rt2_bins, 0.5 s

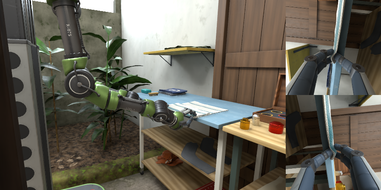R 650 -197 807, 97 26 3, -3 -1 100, 0, tips 0 -9 145, 12 9 148, -12 7 147. L 617 29 809, 100 2 3, 3 0 -100, 0, tips 0 9 146, 12 -6 147, -12 -6 148. Base. Camera 95 -903 1073, 36 92 -18, 93 -37 0

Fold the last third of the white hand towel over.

0 107 125 142 123 140 129 255 128 128 128 128 128 128 128 128 128 108 124 141 128 142 128 255 128 128 128 128 128 128 128 128 128 128 128 128
